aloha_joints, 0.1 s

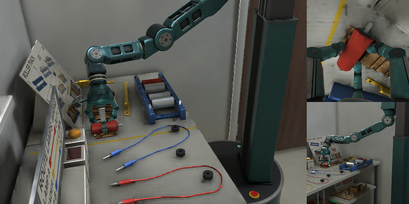R joints -31 56 35 39 -81 103, 547 360 34, 0 0 -100, 27 -96 0, 45, tips 0 -36 152, 24 14 150, -24 14 150. Torso joints 539. Base. Camera 277 1278 603, 8 -88 -46, -100 -7 -5
[-0.541, 0.983, 0.614, 0.679, -1.420, 1.791, 0.31, 0.000, -0.036, 0.152, 0.024, 0.014, 0.150, -0.024, 0.014, 0.150, 0.539, 0.000, 0.000, 0.000]

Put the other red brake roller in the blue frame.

[-0.539, 0.980, 0.620, 0.679, -1.423, 1.791, 0.16, 0.000, -0.011, 0.143, 0.004, 0.002, 0.139, -0.004, 0.002, 0.139, 0.539, 0.000, 0.000, 0.000]
